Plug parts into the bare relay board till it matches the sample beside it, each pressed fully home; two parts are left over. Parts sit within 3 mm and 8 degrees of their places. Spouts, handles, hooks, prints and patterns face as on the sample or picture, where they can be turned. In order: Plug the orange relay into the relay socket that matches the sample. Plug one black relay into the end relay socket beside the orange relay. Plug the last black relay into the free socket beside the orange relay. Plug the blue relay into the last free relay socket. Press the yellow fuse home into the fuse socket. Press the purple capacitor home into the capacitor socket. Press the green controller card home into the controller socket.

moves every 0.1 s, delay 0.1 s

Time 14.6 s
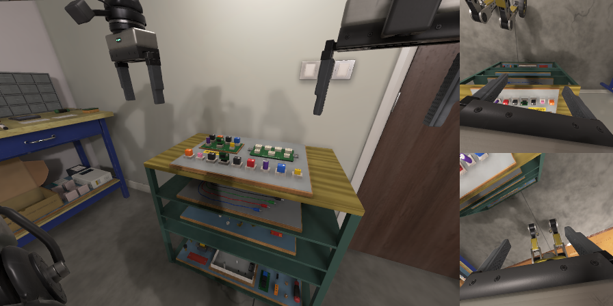C525 R547508306500600500584500446110e562472238 L449508349500600500416500554110e417478290

hold
B504500498
B513500492
B526500485
B538499478
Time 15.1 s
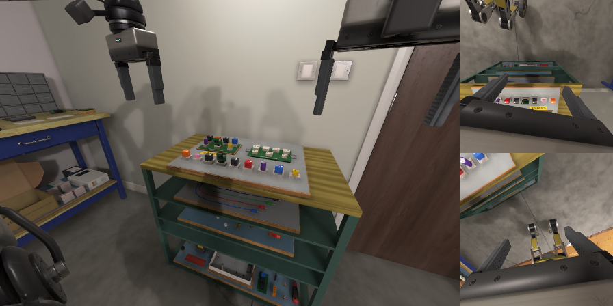C524 R547508306500600500584500446110e562472238 L449508349500600500416500554110e416478289

B548499472
L502500501 B556498467
B561498464
B563498463
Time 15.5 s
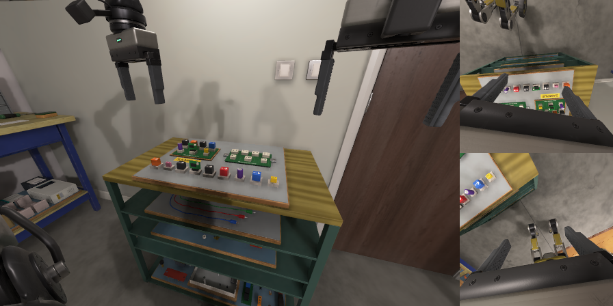C525 R547508306500600500584500446110e560472236 L449508350500600500416500554110e414478286

R501500500 B562498464
B558498466
B551498469
B543499474
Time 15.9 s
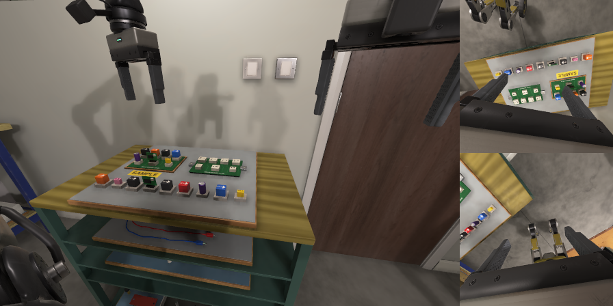C525 R547508306500600500584500446110e561472236 L449508349499600500416500554110e414478286

B533499481
B520500488
R498499499 L498500498 B508500495
hold
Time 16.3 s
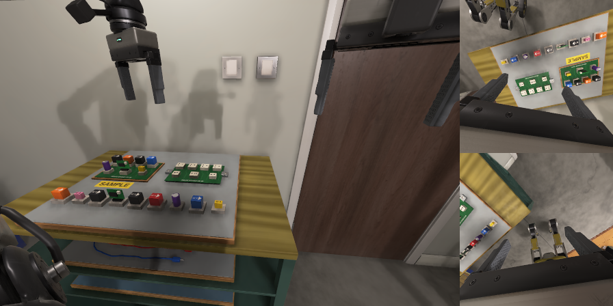C525 R547508306500600500584500446110e562472238 L449508349499600500416499554110e416478289

hold
hold
hold
hold
R500498500 L500498500
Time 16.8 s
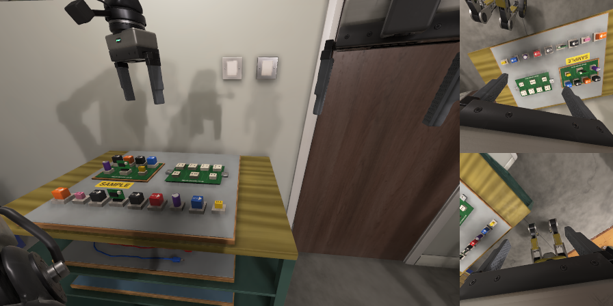C525 R547508306500600500584500446110e562472238 L449508349500600500416500554110e417478290

R500491500e500491500 L500491500e500491500
R500483500e500482500 L500483500e500482500
R500480500e501478500 L500480500e499479500
R500483500e501481500 L500483500e499482500
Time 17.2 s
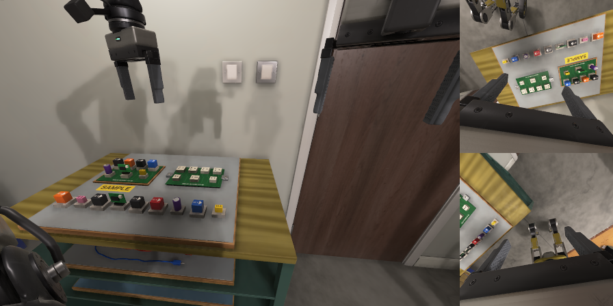C525 R547508306500600500584500446110e562473239 L449508349500600500416500554110e417479290

R500489500e500488500 L500489500e499488500
hold
hold
hold
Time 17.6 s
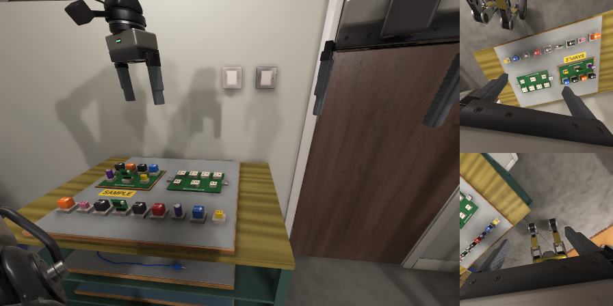C525 R547508306500600500584500446110e562472238 L449508349500600500416500554110e416478290

hold
hold
L498500501
L492500502501501500500
L484499503502502500500e492503495
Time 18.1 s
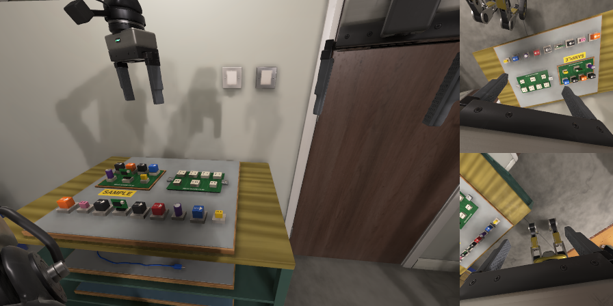C525 R547508306500600500584500446110e562472238 L448508350500600500416499555110e416478290

L474499504503502499500e489503491
L465501504504503499500e485506489
L457504504504505499500e481510488
L451506504504506500500e479513488
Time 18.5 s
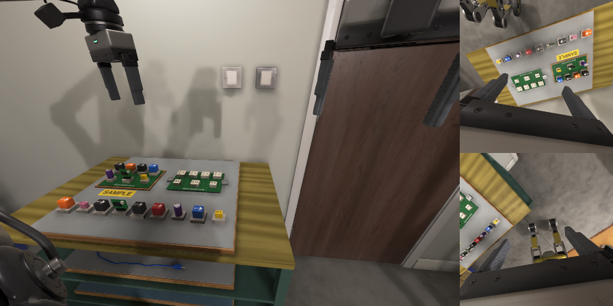C525 R547508306500600500584500446110e562472238 L435508351501600505419498558110e411480287

L446510503505507500500e478516487
L442515501504509501500e477519486
L440521499503510501500e476522487
L440528497502512501500e476524488
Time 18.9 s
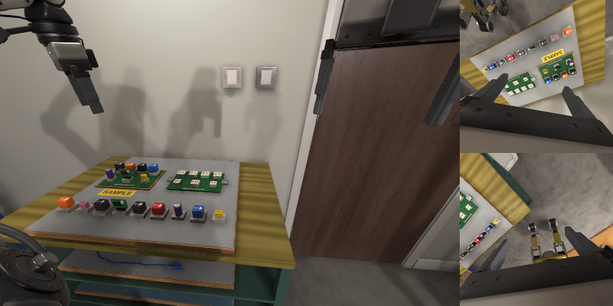C525 R547508306500600500584500446110e562472238 L411513352502599511427494568110e402487281

L442535495501514502500e478527489
L447540495500515502500
L453543495499516502500
L460546496498518503500e485530498
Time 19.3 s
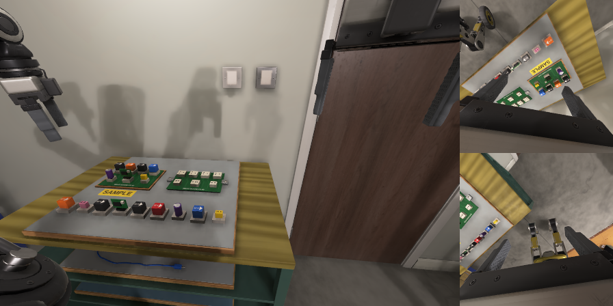C525 R547508306500600500584500446110e562472238 L387529350504599512443492582110e392499276

L467547497497520503500e488530500
L474546498497520503500e490529503
L480543499497520503500e492528505
L485539501497520503500e495524506
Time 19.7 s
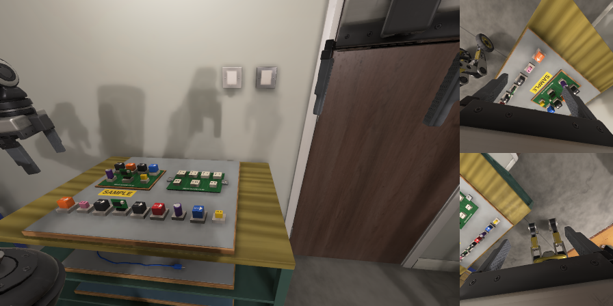C525 R547508306500600500584500446110e562472238 L373550348503600507470494595110e386513276

L489534502497519502500e497521507
L493529502497517502500e498518507
L496524503498515502500e499514506
L497518503498512502500e500511505
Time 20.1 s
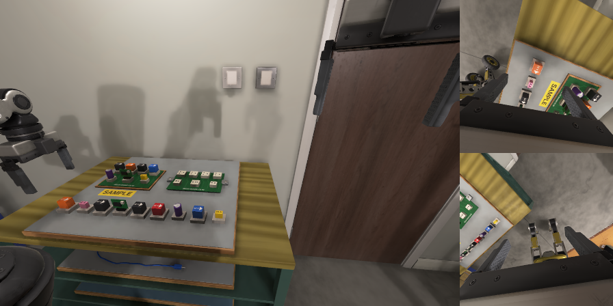C525 R547508306500600500584500446110e562472238 L369564349502600502497498600110e384523279

L498512502499508502500e500507503
L499507501499505501500
L500503500
hold
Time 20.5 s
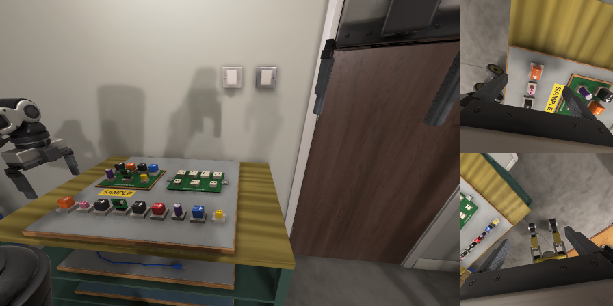C525 R547508306500600500584500446110e562472238 L368569350500600500509500600110e384526281

hold
L500500500
hold
L500503500500500500460
L499513498501500500460
L499521498501500500460
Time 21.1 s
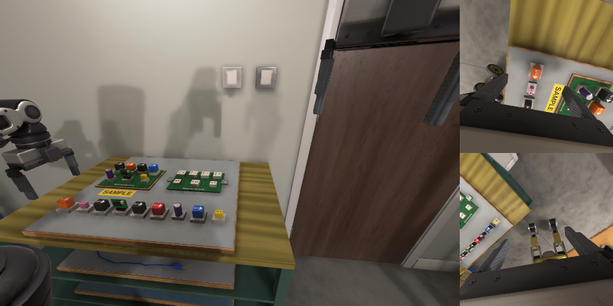C525 R547508306500600500584500446110e562472238 L368570350500600500509500600103e384526281

L500521499500500500465
L500519500
L500521500
L500522500
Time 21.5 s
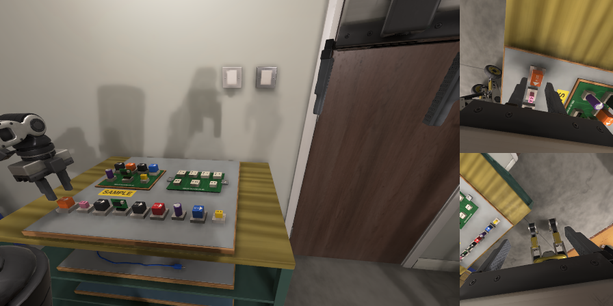C525 R547508306500600500584500446110e562472238 L368579349500600500509500600037e384526279

L500518500
L500513500
L500508500
L500505500
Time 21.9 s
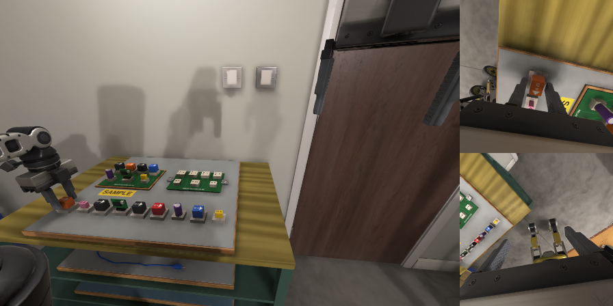C525 R547508306500600500584500446110e562472238 L368587349500600500509500600037e384527279

hold
hold
L500500500500500500463
hold
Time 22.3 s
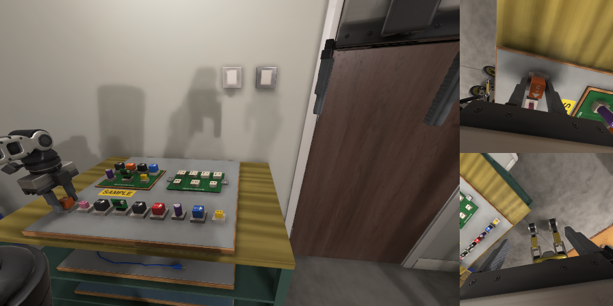C525 R547508306500600500584500446110e562472238 L368588349500600500509500600037e384527279

hold
hold
hold
L500493500
L500483500
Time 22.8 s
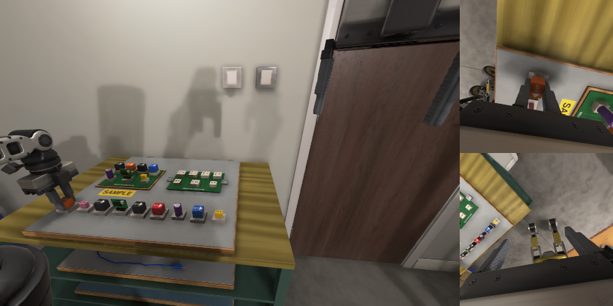C525 R547508306500600500584500446110e562472238 L368588349500600500509500600023e384527279

L510476505
L525474512
L537481518
L544490521
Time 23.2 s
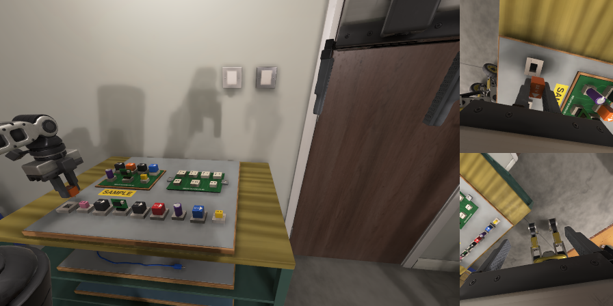C525 R547508306500600500584500446110e562472238 L375577353500600500509500600023e384526281

L546497523
L547500523
L547500523
L547500523
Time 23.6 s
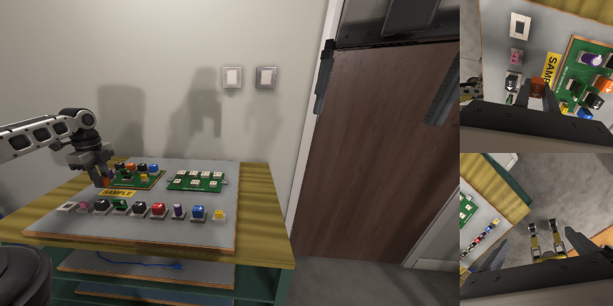C525 R547508306500600500584500446110e562472238 L396576363500600500509500600023e388528290

L546500523
L546500523
L546500523
L547500523
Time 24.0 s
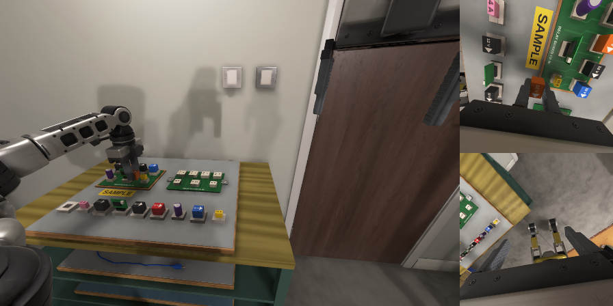C525 R547508306500600500584500446110e562472238 L416576373500600500509500600023e395533303

L547500523e528507531
L546500523e531505529
L546500523e535504529
L547501523e538503527
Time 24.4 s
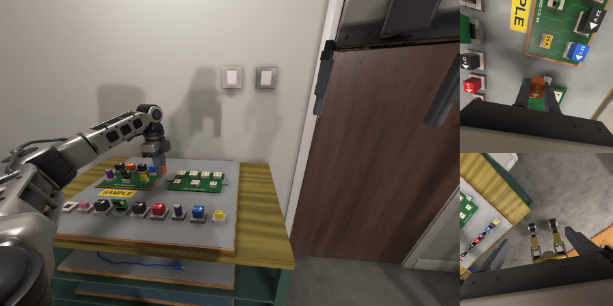C525 R547508306500600500584500446110e562472238 L436576384500600500509500600023e407537317

L546502523
L544504522
L536507518
L524509512
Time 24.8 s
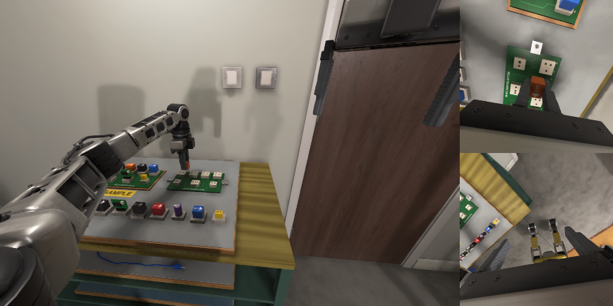C525 R547508306500600500584500446110e562472238 L456578394500600500509500600023e425538328

L512507506
hold
L500501500
hold
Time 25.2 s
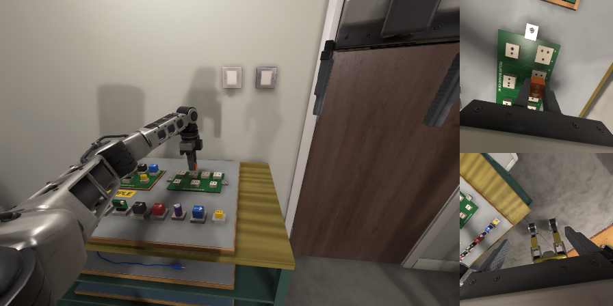C525 R547508306500600500584500446110e562472238 L461580396500600500509500600023e432538331

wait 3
L499500500
hold
hold
L499501501
